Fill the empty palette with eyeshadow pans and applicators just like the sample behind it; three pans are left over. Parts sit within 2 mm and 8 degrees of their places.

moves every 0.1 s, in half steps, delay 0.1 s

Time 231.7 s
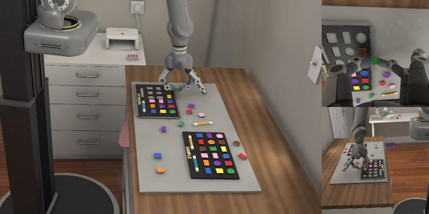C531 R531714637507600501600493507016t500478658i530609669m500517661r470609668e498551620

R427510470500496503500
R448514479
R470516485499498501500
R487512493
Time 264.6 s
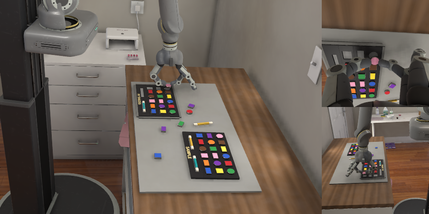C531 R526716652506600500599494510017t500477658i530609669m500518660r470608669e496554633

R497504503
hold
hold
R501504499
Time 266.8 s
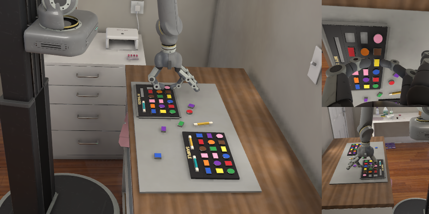C531 R525712633507600501599493507022t500476658i530623658m500522661r470623658e495548621

R493500403499504499500
R494500404499504499500
R496500403500504500500
R495500400500506500500
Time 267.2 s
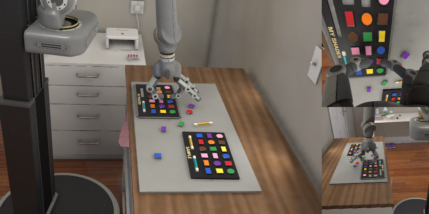C531 R524713611508600500600492504022t500476658i530624657m500522661r470625657e496547606

R496500403
R494500404499504499500
R494500404499506499500
R494500404
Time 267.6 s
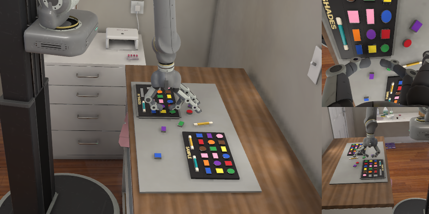C531 R523713590509600500600491501022t500476658i530624657m500522661r470625657e494547589

R496504414501504499500
R498508429
R498510452499502499500
R498508470
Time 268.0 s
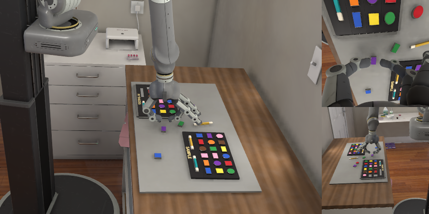C531 R522714574509600500600491499022t500476658i530624657m500522661r470625657e491549575

hold
hold
hold
R500500500
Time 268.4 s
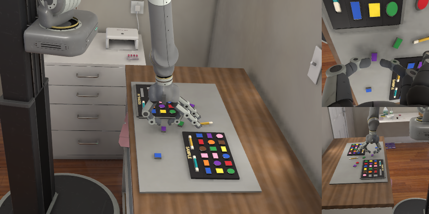C531 R522714573510600500600490498022t500476658i530624657m500522661r470625657e491550575

R500502500
R500512500500502500500
R500522500
R499524499
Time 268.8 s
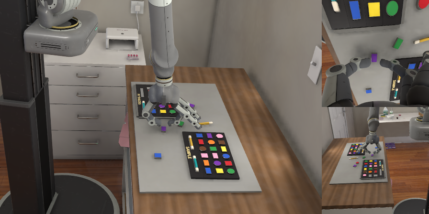C531 R522717572510600500600490498022t500476658i530624657m500522661r470625657e494552575

R500518500t500504500m500495500
R499510501t500505500
Rm500494500
R500500500t500504500m500494500
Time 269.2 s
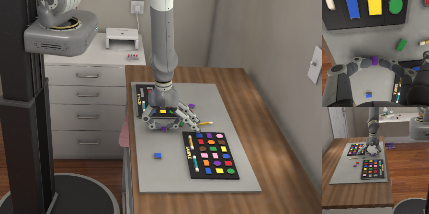C531 R522720573510600500600490497014t500480658i530624657m500517661r470625657e496554576

Rt500503500m500494500
Rt500503500m500494500
Rt500500499i500499501m500497498r500499501
Rt500501498i500496504m500496497r500494505
Ri500494505r500493506
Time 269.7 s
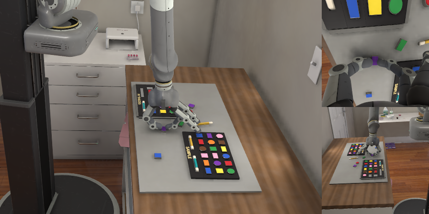C531 R522720572510600500600490498010t500481659i530624657m500514661r470624657e496554576

R500496500t500504498i500492506m500495498r500492506
R500488500i500492506r500492506
R500482503i500493505r500492506
R498478520i500494504m500495497r500494505
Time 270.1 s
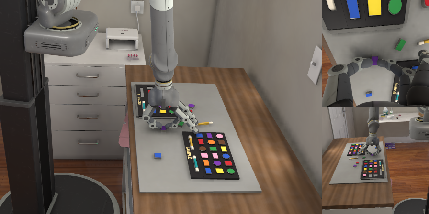C531 R522718573510600500599490498010t500481658i530615664m500514661r470615665e494552576

R496478543500498500500i500494504r500495504
R495482569500496500500
R494488588500496500500i500497502r500499500
R496494595500496500500
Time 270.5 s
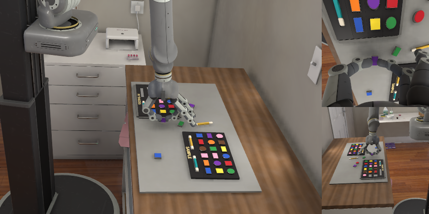C531 R521714584510600500600490499010t500481658i530609668m500514661r470609669e494548589

R493500598501496501500
R492500596499496501500r500499500
R493500595500494500500
R495500596500494500500
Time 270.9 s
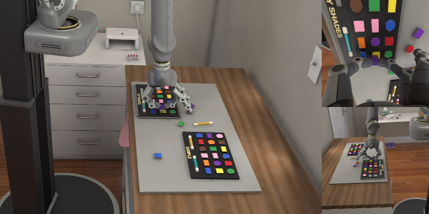C531 R520713605509600500600491503010t500481658i530608669m500514661r470608669e496547609

R495500596500496500500
R495500596500496500500
R495500596500494500500
R493500595
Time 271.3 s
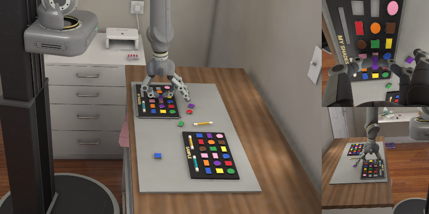C531 R518713624509600500599491505010t500481658i530608669m500514661r470608669e494547623

R493500592503496500500
R496504584503496500500
R495510569500496500500
R496514548
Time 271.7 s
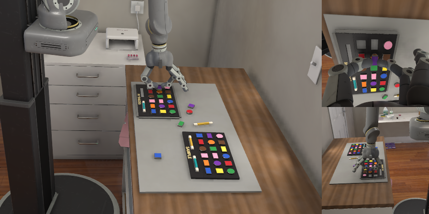C531 R517714646509600501599491509010t500481658i530608669m500514661r470608669e489549639

R497516530
R499510513
hold
hold
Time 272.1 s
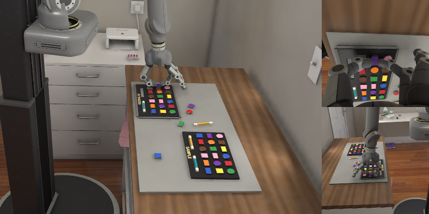C531 R516717652509600501599491509010t500481658i530608669m500514661r470608669e489551643

hold
R501504499
R501508499500498500500
R500510500
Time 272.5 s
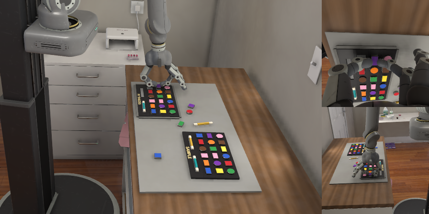C531 R516717651510600501599490510010t500481658i530608669m500514661r470608669e490552643

R500508500
hold
hold
hold
Rt500502499m500497498
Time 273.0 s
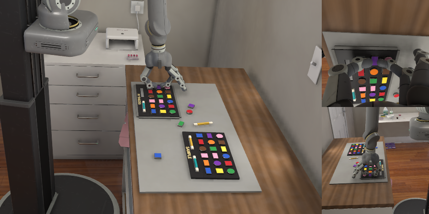C531 R516719651510600501599490510010t500481658i530608669m500514661r470608669e490553644

R499502499t500500499m500499500
R499500499t500498500m500502500
R500494500t500497500m500503500
R500486500t500497500i500502499m500505500r500502499
R498480496i500509494m500505500r500509494
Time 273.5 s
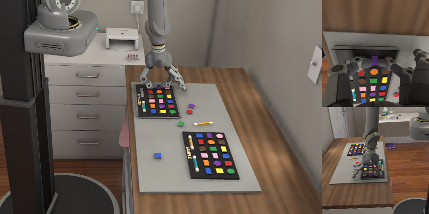C531 R516718651510600501599490510014t500479658i530608669m500516661r470608669e490552643

R499476477t500494500i500512492m500508499r500511492
R501478455t500495500i500512491r500511492
R502484425500502500500i500508494r500508494
R500492404i500505496r500506496
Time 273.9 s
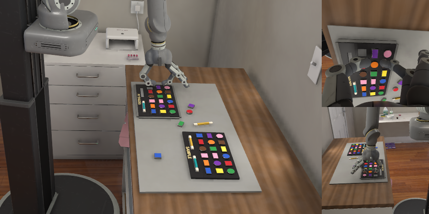C531 R516713644510600501599490510026t500474658i530621661m500524660r470619661e490547635

R500496395r500504497
R501498394500502500500i500501499
R500500395
R500500395
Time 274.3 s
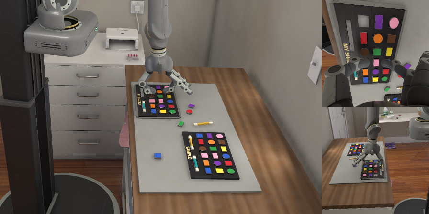C531 R517712624510600501599490509028t500473658i530624658m500525660r470624658e493546623

R500500395500502500500i500502498
R500500395
R500500395i500503497
R501500397
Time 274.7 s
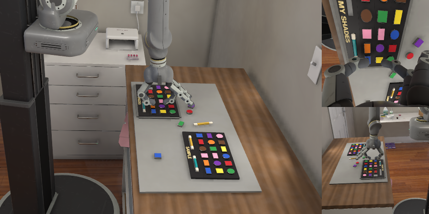C531 R517712601510600501599490508029t500473658i530622659m500525660r470624657e495546603

R501500397500502500500
R500500395
R501500394
R500500395500502500500
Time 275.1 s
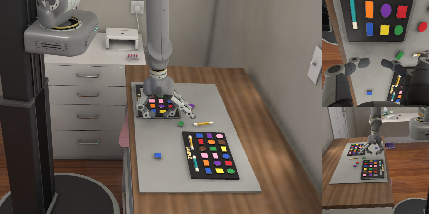C531 R517713579510600501599490508029t500473658i530622659m500525660r470624657e491547580

R500500395
R500500395500502500500
R500500395
R500500398500502500500e441522417
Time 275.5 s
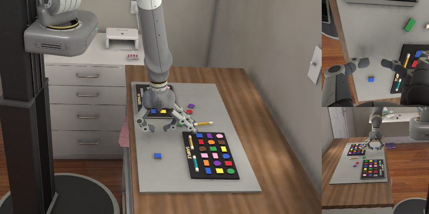C531 R517713553509600501599491506029t500473658i530622659m500525660r470624657e477551552

R500504409e450524431
R500508424e463524449
R500510448e478520465
R499506469e488512481
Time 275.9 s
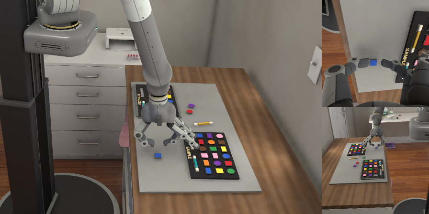C531 R517714534509600501599491506029t500473658i530622659m500525660r470624657e468556539

R500502486499502499500e496504493
hold
hold
hold
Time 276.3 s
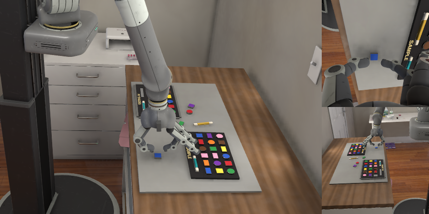C531 R517714531510600501599490505029t500473658i530622659m500525660r470624657e468557538

R500514500500498500500
R500524500
R500524500
R500518500t500504500i500502498m500496500
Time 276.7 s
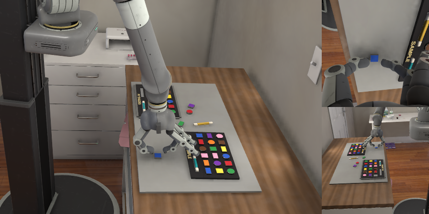C531 R517718531510600501599490506029t500473658i530622659m500525660r470624657e470560538

Rt500505500m500495500
R500504500t500505500m500495500
Rt500504500i500503497m500495500
Rt500503500m500495500
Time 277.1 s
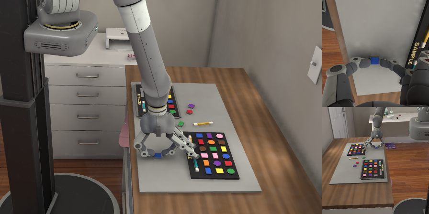C531 R517720531510600501599490506020t500477658i530621660m500520660r470624657e471561538

Rt500503500m500495500
Rt500499499m500499499
Rt500501498i500502498m500496497r500497502
R500498500i500499501r500494505
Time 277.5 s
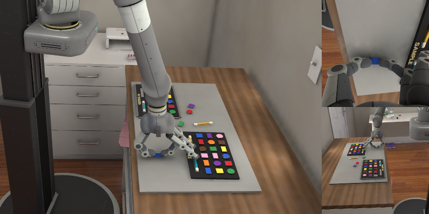C531 R517720531510600501599490506017t500478659i530621661m500518661r470624657e471561538

R500496500t500503499i500497502r500493506
R500488500t500503499i500497502m500496499r500492506
R499482504i500497502r500492506
R498478523i500494504
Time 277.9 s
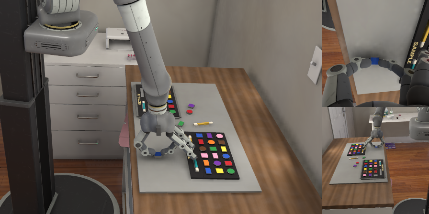C531 R517717531510600501599490506016t500478658i530617664m500517660r470614665e470559538

R496478545i500493505r500494504
R495482575499498501500
R493488595i500495503
R492494605
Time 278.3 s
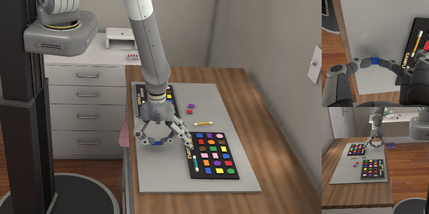C531 R516714546510600500599490507016t500478658i530610668m500517660r470609669e476552550

R492498605
R492500602501498501500
R492500599
R492502599
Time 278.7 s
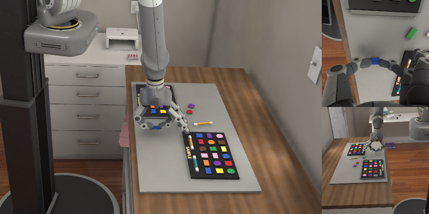C531 R514713569509600501599491507016t500478658i530608670m500517660r470609669e488548571

R492500602
R492500605500498500500
R491500604
R492500602
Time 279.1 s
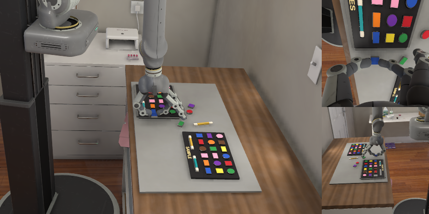C531 R512713592509600501599491508016t500478658i530608669m500517660r470609669e494546595

R493500603500498500500
R491500604
R491500604
R492500605
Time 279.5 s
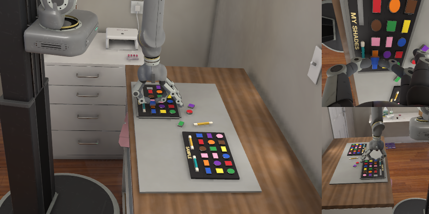C531 R510713614509600501599490509016t500478658i530608669m500517660r470609669e494546617

R492500602500498500500
R492500602
R492500602
R492504591
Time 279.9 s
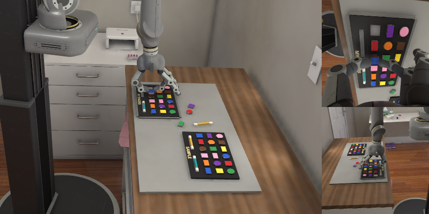C531 R508714637509600500599491509016t500478658i530608669m500517660r470609669e489547636

R494508577
R496514554
R498516534503498500500
R499512516
